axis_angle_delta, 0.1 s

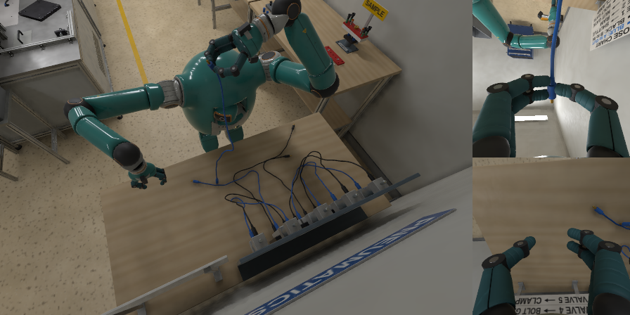R 345 -421 176, 1 0 -100, 0 100 0, 50, tips 0 -34 146, 12 33 147, -12 33 147. L 302 -121 592, 11 -92 -38, 99 11 0, 6, tips 0 13 129, 12 -9 131, -12 -10 131. Base. Camera 750 -252 974, -42 20 -88, 40 92 2

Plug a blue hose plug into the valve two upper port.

right position: 0.0 0.0 0.0; gripper: 5.0; thumb: 0.0 0.0 0.0; index: 0.0 0.0 0.0; middle: 0.0 0.0 0.0
left position: 0.0 0.0 0.0; rotation: -0.60 0.38 0.71 0.1; gripper: 0.0; thumb: 0.0 -1.3 -0.9; index: 0.0 1.1 -0.7; middle: 0.0 1.3 -0.7
base: 0.0 0.0 0.0
